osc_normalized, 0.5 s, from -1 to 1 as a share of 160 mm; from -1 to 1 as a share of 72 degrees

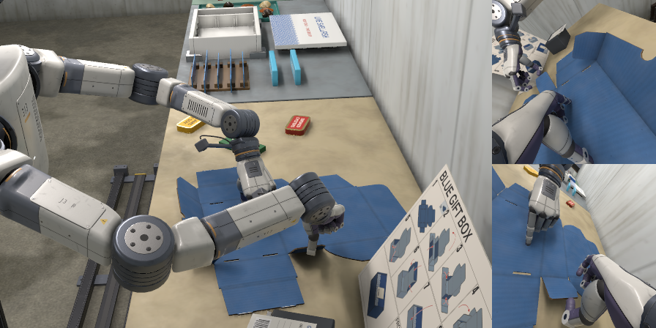R 682 -152 50, 5 9 -100, 43 90 10, 29, tips 16 17 107, 16 78 108, 6 44 74, -10 40 66, -21 39 59. L 569 26 11, 1 1 -100, -17 98 0, 74, tips 15 14 122, 15 -108 123, 6 -44 74, -10 -40 66, -21 -39 60. Base. Camera 419 -1236 843, 10 87 -48, 99 -13 -4

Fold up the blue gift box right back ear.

[0.010, 0.372, 0.022, 0.025, -0.006, 0.057, 0.43, 0.000, 0.000, 0.000, 0.000, 0.000, 0.000, 0.000, 0.000, 0.000, 0.000, 0.000, 0.000, 0.000, 0.000, 0.000, 0.000, 0.000, 0.000, 0.000, 0.000, 0.000, -0.22, 0.000, -0.007, 0.006, 0.000, 0.000, 0.000, 0.000, 0.000, 0.000, 0.000, 0.000, 0.000, 0.000, 0.000, 0.000, 0.000, 0.000, 0.001]
